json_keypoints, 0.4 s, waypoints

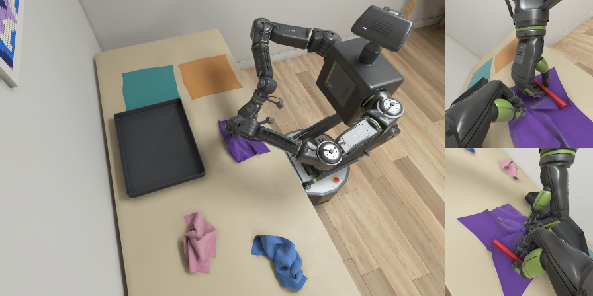R 496 -34 796, 1 2 -100, 93 37 2, 10, tips 15 33 124, 21 59 125, 4 58 125, -13 55 122, -27 55 109. L 564 6 833, 0 -4 -100, -5 100 -4, 0, tips 14 -41 126, 21 -54 127, 3 -50 127, -13 -47 122, -27 -49 109. Base. Camera 861 637 1835, -17 -49 -85, -95 32 0
{"right": {"points": [495.6, -36.4, 915.7, 482.5, -39.1, 795.5, 510.4, -28.1, 795.9], "thumb": [15.2, 33.0, 124.1], "index": [21.3, 58.7, 125.5], "middle": [4.0, 57.5, 125.1], "ring": [-12.6, 54.6, 121.7], "little": [-27.4, 54.7, 109.2]}, "left": {"points": [563.9, 10.6, 953.1, 563.6, 16.2, 832.9, 564.6, -3.8, 833.6], "thumb": [14.1, -41.1, 126.0], "index": [21.0, -53.8, 126.6], "middle": [2.7, -50.2, 127.0], "ring": [-12.8, -47.3, 121.5], "little": [-27.1, -48.5, 108.8]}, "base": [0.0, 0.0, 0.000]}

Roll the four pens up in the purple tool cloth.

{"right": {"points": [493.8, -39.3, 912.6, 484.8, -40.5, 792.5, 503.4, -33.2, 792.7], "thumb": [14.9, 42.5, 121.3], "index": [21.0, 52.7, 123.6], "middle": [4.2, 55.3, 124.2], "ring": [-12.0, 52.3, 121.2], "little": [-27.4, 55.1, 109.2]}, "left": {"points": [565.9, 10.0, 955.0, 565.6, 15.8, 834.7, 566.6, -4.2, 835.4], "thumb": [15.4, -54.5, 121.9], "index": [20.3, -46.7, 124.4], "middle": [3.7, -44.7, 124.3], "ring": [-12.8, -47.2, 121.5]}, "base": [0.1, -0.2, 0.000]}
